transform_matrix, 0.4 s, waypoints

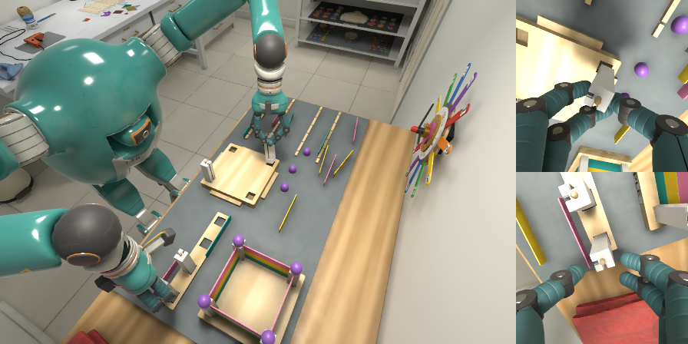R 518 -287 120, 0 0 -100, 97 -23 0, 36, tips 0 -27 145, 12 27 146, -12 26 147. L 518 162 127, 9 -15 -98, 91 41 2, 3, tips 0 13 143, 12 -18 147, -12 5 143. Camera 774 -295 651, -34 52 -79, 85 52 -3
right matrix: 0.229 0.973 0.002 0.518 0.973 -0.229 0.004 -0.287 0.005 0.001 -1.000 0.120; gripper: 0.036; thumb: 0.000 -0.027 0.145; index: 0.012 0.027 0.146; middle: -0.012 0.026 0.147
left matrix: -0.403 0.911 0.087 0.518 0.898 0.412 -0.151 0.162 -0.174 0.018 -0.985 0.127; gripper: 0.003; thumb: 0.000 0.013 0.143; index: 0.012 -0.018 0.147; middle: -0.012 0.005 0.143

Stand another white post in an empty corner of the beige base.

right matrix: 0.229 0.973 0.004 0.518 0.973 -0.229 0.005 -0.287 0.006 0.003 -1.000 0.097; gripper: 0.023; thumb: 0.000 -0.019 0.145; index: 0.012 0.020 0.146; middle: -0.012 0.018 0.147
left matrix: -0.411 0.909 0.070 0.517 0.897 0.417 -0.149 0.163 -0.165 0.002 -0.986 0.118; gripper: 0.000; thumb: 0.000 0.001 0.138; index: 0.012 0.006 0.136; middle: -0.012 0.001 0.144
